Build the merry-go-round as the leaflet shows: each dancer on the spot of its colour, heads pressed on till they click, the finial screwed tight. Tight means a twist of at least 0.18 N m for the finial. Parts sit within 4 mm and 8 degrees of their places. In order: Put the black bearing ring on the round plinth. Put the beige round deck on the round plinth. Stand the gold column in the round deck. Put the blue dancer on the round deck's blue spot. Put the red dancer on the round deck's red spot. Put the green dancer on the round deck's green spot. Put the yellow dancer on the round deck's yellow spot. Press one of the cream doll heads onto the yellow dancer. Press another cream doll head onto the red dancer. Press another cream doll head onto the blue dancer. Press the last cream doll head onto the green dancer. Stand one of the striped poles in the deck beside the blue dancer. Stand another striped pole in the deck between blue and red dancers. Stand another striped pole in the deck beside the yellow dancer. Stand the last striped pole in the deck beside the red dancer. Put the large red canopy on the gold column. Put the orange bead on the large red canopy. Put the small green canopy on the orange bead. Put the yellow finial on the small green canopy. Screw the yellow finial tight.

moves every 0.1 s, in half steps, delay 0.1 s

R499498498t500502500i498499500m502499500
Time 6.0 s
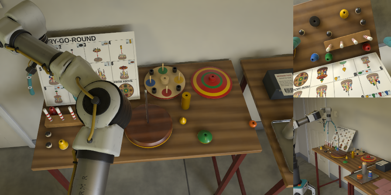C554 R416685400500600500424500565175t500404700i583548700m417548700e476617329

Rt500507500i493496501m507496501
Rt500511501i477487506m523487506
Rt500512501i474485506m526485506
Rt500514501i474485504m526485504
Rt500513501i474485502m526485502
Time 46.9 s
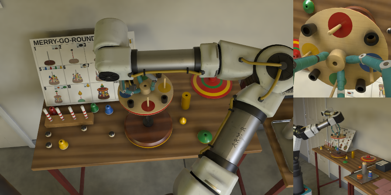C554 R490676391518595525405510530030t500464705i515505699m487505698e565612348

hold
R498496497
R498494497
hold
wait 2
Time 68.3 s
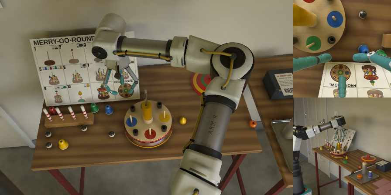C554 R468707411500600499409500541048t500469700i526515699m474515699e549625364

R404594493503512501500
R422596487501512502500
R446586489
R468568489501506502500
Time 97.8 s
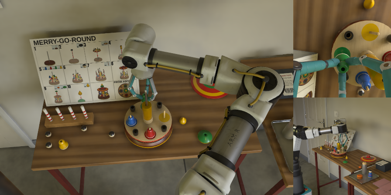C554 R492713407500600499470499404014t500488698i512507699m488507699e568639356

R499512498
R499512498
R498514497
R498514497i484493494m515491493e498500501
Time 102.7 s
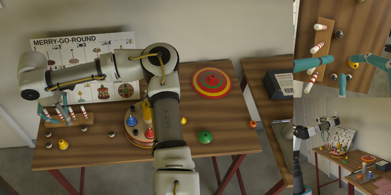C554 R414714379500600500479500402037t500475699i521512699m479513699e506633373

R467582436500496500500
R480568460
R492544479
R496522490
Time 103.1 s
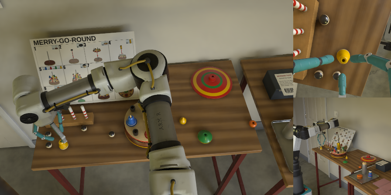C554 R408727370501600500480500402037t500475699i521512699m479513699e499639374

hold
hold
R499500498
hold
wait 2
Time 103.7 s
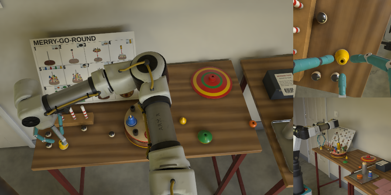C554 R408729369500600500481500402037t500475699i521512699m479513699e499641374

R499508498
R499520498e498508501
R499534498e498516501
R499542498e498518501
R499538498e501522502
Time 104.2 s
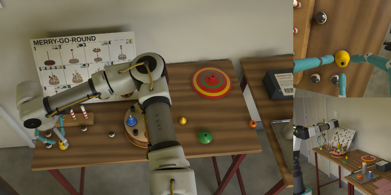C554 R408732369500600500481500402037t500475699i521512699m479513699e498642374

R499530498
hold
R498506497
hold
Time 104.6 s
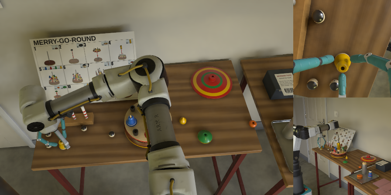C554 R408737370500600500481500402037t500475699i521512699m479513699e498645374

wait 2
Rt500502500i498499500m501499500
Rt500508500i493496500m506496500
Rt500511500i490495500m509495500
Rt500511500i491495500m509495500
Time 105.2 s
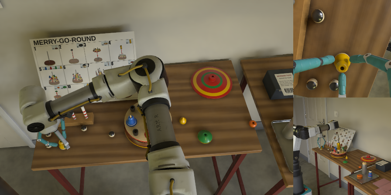C554 R408737369500600500481500402031t500478699i519511699m481511699e498645374

Rt500502499i497498499m503498499
Rt500505498i492495497m508495497
Rt500510496i486492494m513492495
Rt500511496i486492494m514493495
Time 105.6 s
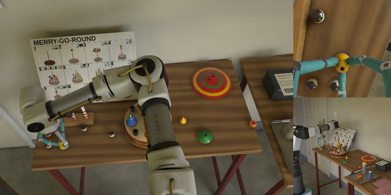C554 R408737369500600500481500402016t500486699i512507699m487507699e498645374

R499496498
R499484498
R502466496500498500500t500509497m513492495
R513436487500496500500
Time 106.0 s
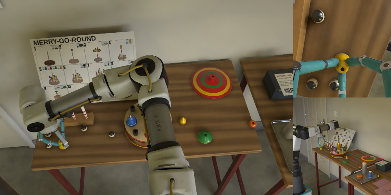C554 R408737369500600500481500402014t500487698i511507699m488507698e498645374

R529412475500494500500
R553398460500492500500e557438498
R573394446500490500500
R589398438500488500500
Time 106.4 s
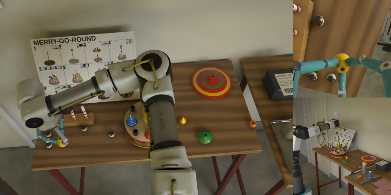C554 R412726367500600500483500401014t500487698i511507698m487507698e503639374

R601404435499488498500
R609412437499488498500
R619418441499490498500e613450478
R625424447499490498500
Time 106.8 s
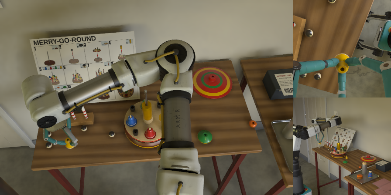C554 R427710357499600500490500401014t500487698i511507698m487507698e517629372

R630428455499490498500
R632430466499488498500
R636434480499488498500m514493495
R638438495498488497500e645490439
